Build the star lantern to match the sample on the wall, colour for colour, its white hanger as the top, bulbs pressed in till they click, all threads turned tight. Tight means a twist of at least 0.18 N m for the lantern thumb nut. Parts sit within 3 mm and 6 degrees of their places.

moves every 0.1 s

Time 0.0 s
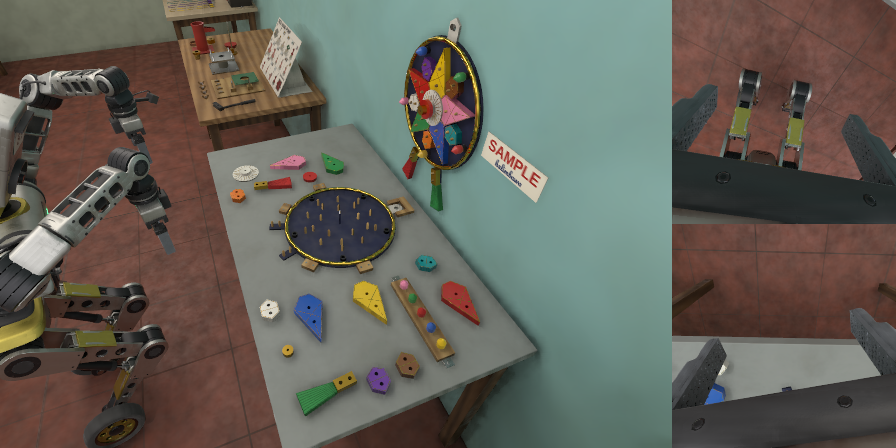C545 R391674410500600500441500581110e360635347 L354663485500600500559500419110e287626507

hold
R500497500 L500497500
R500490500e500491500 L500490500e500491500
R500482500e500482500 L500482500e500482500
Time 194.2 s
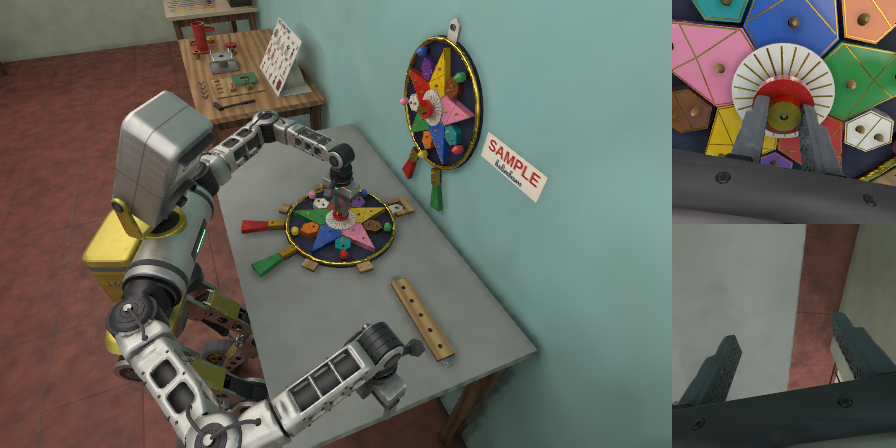C545 R518706327500600500563500422080e456665292 L501714477500600500423500563027e442660519

L500500500500515500500
L500500500500514500500
L500500500500514500500e501497499
L500500500500514500500
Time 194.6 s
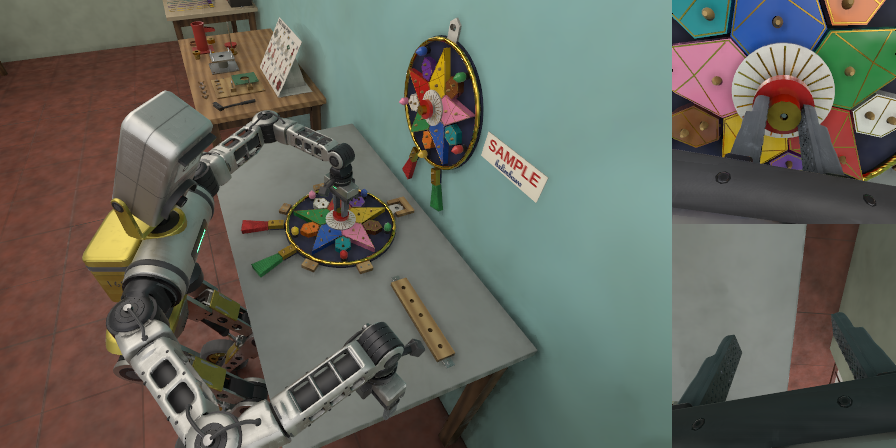C545 R518706327500600500563500422080e456665292 L501714477500600500437500578027e442660519

L500500500500514500500
L500500500500514500500
L500500500500514500500
L500500500500513500500
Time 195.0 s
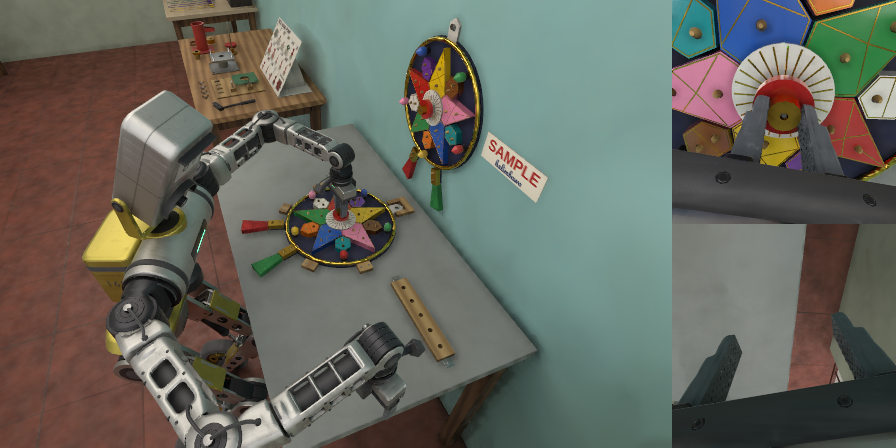C545 R518706327500600500563500422080e456665292 L501714477500600500454500589027e442660519

L500500500500512500500
L500500500500508500500
L500500500500504500500
hold
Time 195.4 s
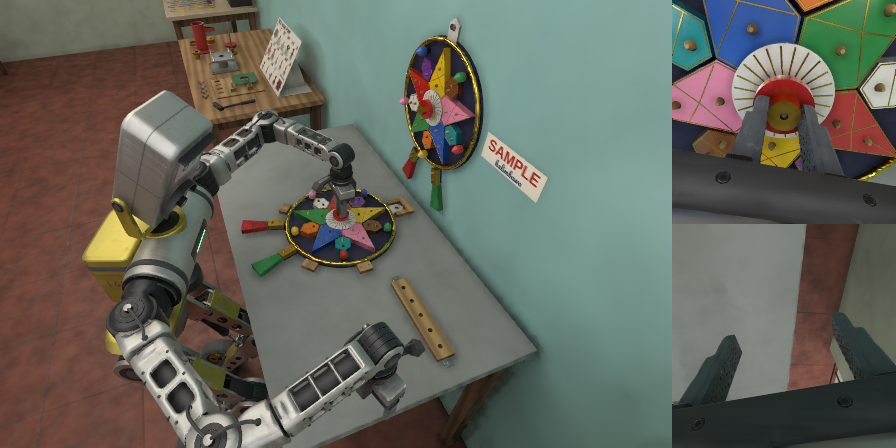C545 R518706327500600500563500422080e456665292 L501714477500600500464500593027e442660519

hold
L500500500500501500540
L500500500500501500540
L500500500500501500540
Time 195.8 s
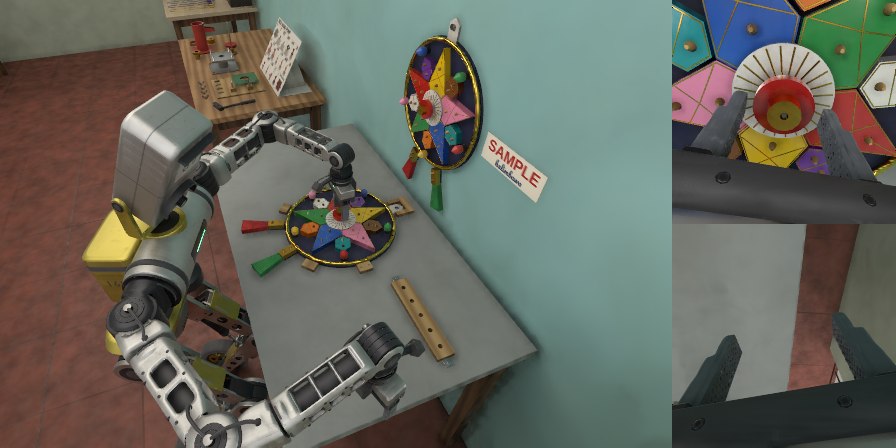C545 R518706327500600500563500422080e456665292 L501714477500600500465500594069e443660519

L500500500500501500517
hold
hold
L500491500
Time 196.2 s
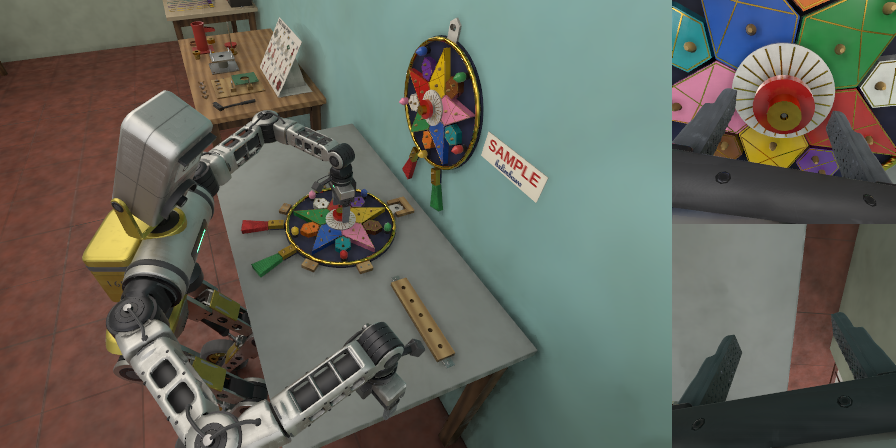C545 R518706327500600500563500422080e456665292 L501714477500600500465500594080e443660519

L500476500
L497467503500499500500
L491470510500497500500
L482477522500494500500
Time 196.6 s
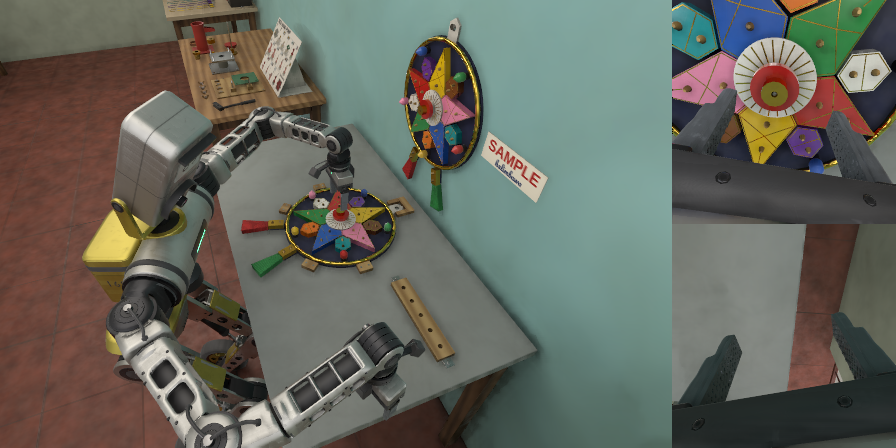C545 R518706327500600500563500422080e456665292 L498701480500600500462500593080e441657520

L472485536500490500500
L465491545500488500500
L461496549500487500500
L460499550500487501500
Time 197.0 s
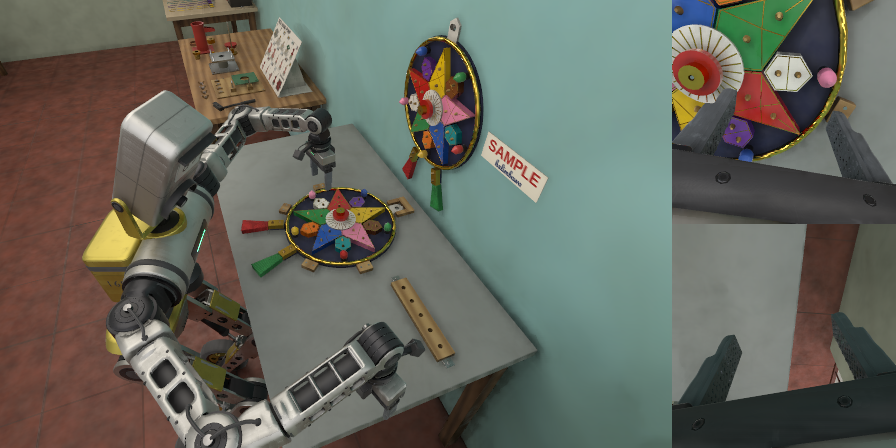C545 R518706327500600500563500422080e456665292 L483698500501600500446501584080e422660528

L460500550500487501500
L461501550500487500500
L461501550501487500500
L460500551501487501500e459518498
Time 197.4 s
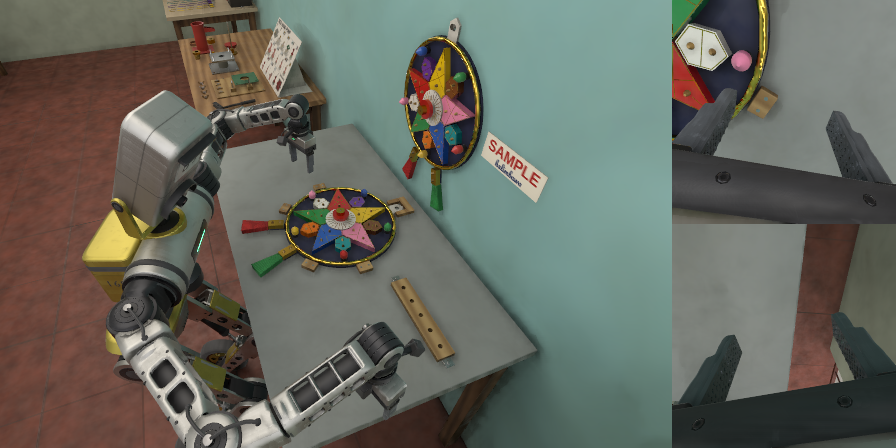C545 R518706327500600500563500422080e456665292 L465698521501600500431501572080e400667531

L460500550500486501500
L464501546500487500500e467509495
L469500540500490500500e472499495
L478500529501493501500e480495496
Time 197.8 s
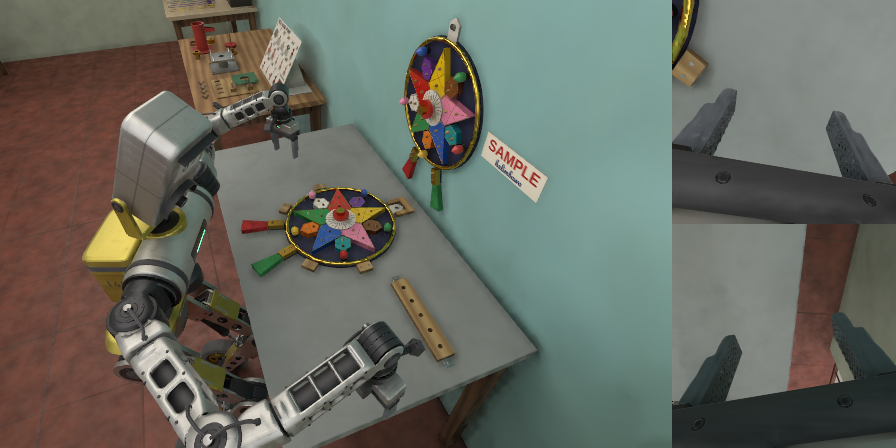C545 R518706327500600500563500422080e456665293 L450698540501600499419501559080e385671529

L488500515501496501500e490495498
L497500505e495496499
L500500501e500499500
hold
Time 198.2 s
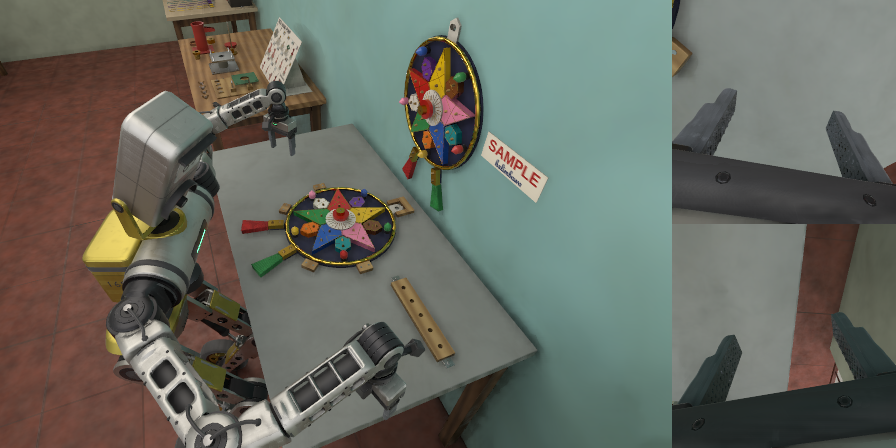C545 R518706327500600500563500422080e456665292 L448698543500600500418500557080e383669528

L500500500
hold
hold
hold
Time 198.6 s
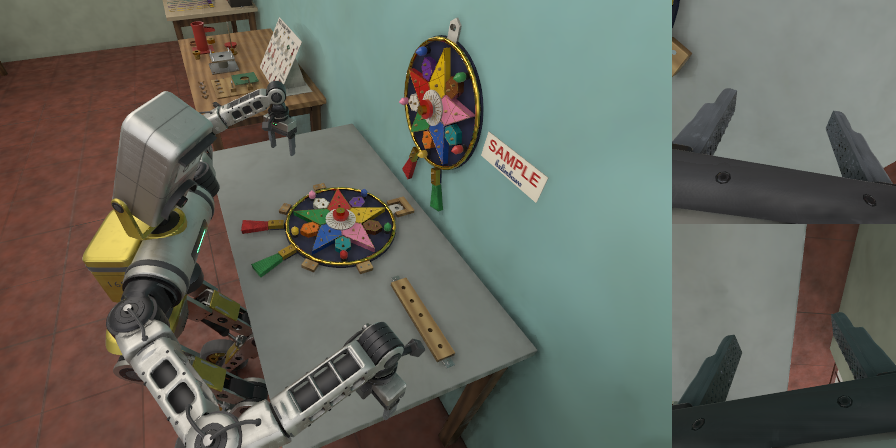C545 R518706327500600500563500422080e456665292 L448698543500600500418500557080e383670529

hold
hold
hold
hold
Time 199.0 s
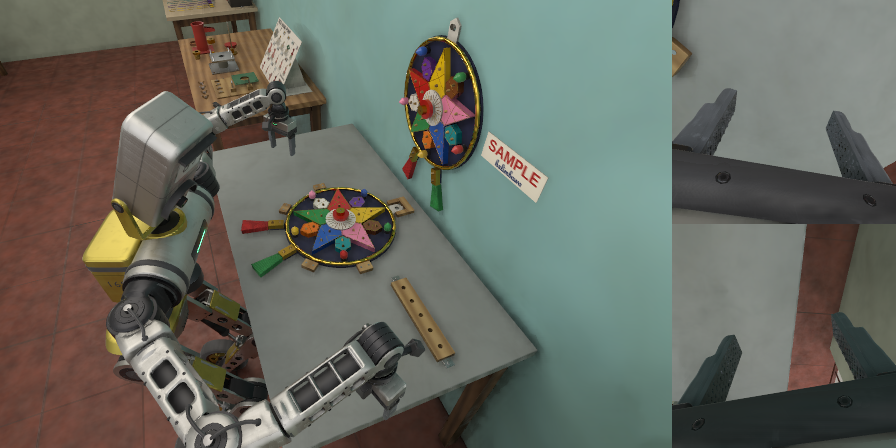C545 R518706327500600500563500422080e456665293 L448698543500600500418500557080e383670528

done
